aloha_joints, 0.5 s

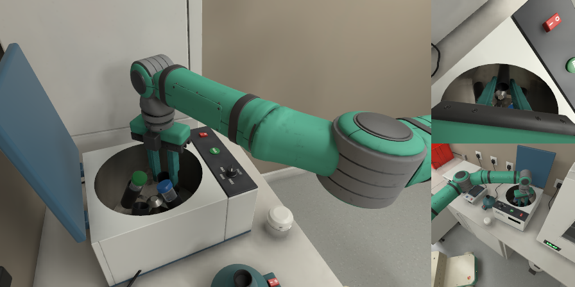R joints -52 93 90 69 -92 -91 -109, 741 244 99, 0 0 -100, -100 -5 0, 38. Camera 436 643 576, 31 -74 -59, -91 -41 3
[-0.904, 1.619, 1.565, 1.197, -1.612, -1.594, -1.911, 0.30]

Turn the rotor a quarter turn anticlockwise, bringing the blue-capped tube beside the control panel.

[-0.817, 1.620, 1.576, 1.012, -1.616, -1.596, -2.415, 0.28]
